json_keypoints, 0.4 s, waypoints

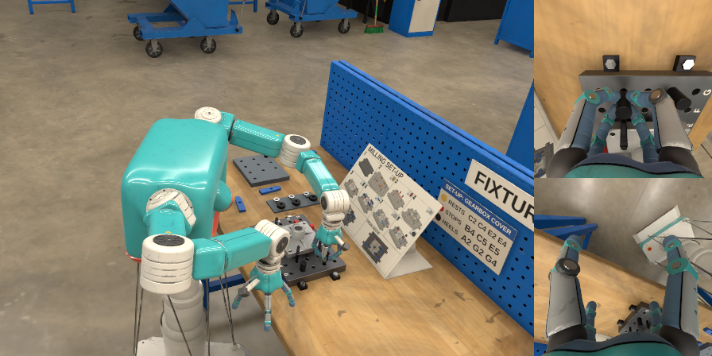R 289 -357 166, -1 0 -100, -17 98 0, 126, tips 0 -73 123, 72 0 123, 0 72 123, -72 0 123. L 475 -32 62, 0 0 -100, -29 -96 0, 15, tips 0 15 121, 14 0 121, 0 -14 121, -14 0 121. Base. Camera 287 -1224 1079, -1 85 -53, 100 5 6
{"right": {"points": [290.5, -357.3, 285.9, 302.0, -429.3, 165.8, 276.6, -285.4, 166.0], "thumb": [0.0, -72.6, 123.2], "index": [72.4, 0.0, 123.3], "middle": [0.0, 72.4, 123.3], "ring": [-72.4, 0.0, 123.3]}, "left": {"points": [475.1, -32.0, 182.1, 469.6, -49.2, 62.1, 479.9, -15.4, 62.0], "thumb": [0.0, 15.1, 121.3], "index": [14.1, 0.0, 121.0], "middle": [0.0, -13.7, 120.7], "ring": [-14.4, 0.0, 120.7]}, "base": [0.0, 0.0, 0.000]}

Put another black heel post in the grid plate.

{"right": {"points": [289.2, -357.6, 285.2, 301.4, -429.4, 165.1, 276.6, -285.4, 165.4], "thumb": [0.0, -72.5, 123.2], "index": [72.3, 0.0, 123.3], "middle": [0.0, 72.3, 123.3]}, "left": {"points": [474.0, -33.1, 167.0, 470.9, -42.6, 47.0, 477.1, -22.8, 47.1], "thumb": [0.0, 8.9, 118.2], "index": [3.2, 0.0, 115.0], "middle": [0.0, -3.9, 115.5], "ring": [-2.8, 0.0, 114.9]}, "base": [-0.1, 0.1, 0.001]}
